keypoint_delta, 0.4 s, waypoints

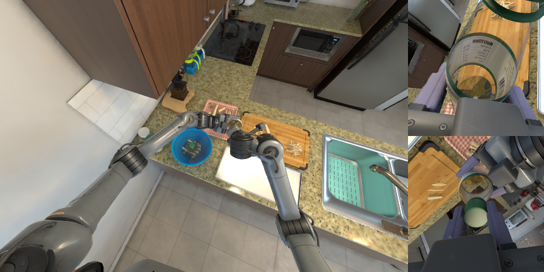R 150 563 316, 15 72 68, -69 -42 59, 31. L 172 662 409, 89 42 17, -19 69 -69, 70. Base. Head 15 63. Camera 1813, 0 89 45, 100 0 0

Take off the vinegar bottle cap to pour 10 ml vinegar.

R500496497483478527514524471 L500500500501497505499502498 B500500500
